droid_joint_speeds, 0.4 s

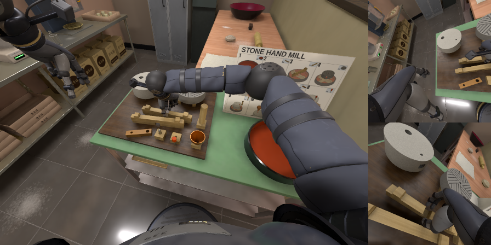R joints 90 8 -99 82 -116 84 -81, 574 23 59, -16 6 -98, 92 -36 -17, 32, tips 15 24 124, 24 70 125, 6 70 125, -10 40 66, -21 39 60. L joints 112 58 -87 106 -92 96 -123, 501 271 276, -26 -4 -97, -95 -16 26, 96, tips 15 12 123, 23 -106 124, 6 -106 125, -10 -40 66, -21 -39 60. Torso joints 624. Base. Head -7 52. Camera 125 -9 529, 62 -7 -78, -12 -99 0

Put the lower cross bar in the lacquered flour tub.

[-0.10, -0.02, -0.07, -0.05, -0.08, -0.09, 0.03, 0.80, 0.000, 0.017, 0.000, 0.000, -0.018, 0.000, 0.000, -0.018, 0.000, 0.000, 0.000, 0.000, 0.000, 0.000, 0.000, 0.00, 0.00, 0.00, 0.00, 0.00, 0.00, 0.00, 0.00, 0.000, 0.000, 0.000, 0.000, 0.000, 0.000, 0.000, 0.000, 0.000, 0.000, 0.000, 0.000, 0.000, 0.000, 0.000, 0.000, 0.000, 0.000, 0.000, 0.00, 0.00]
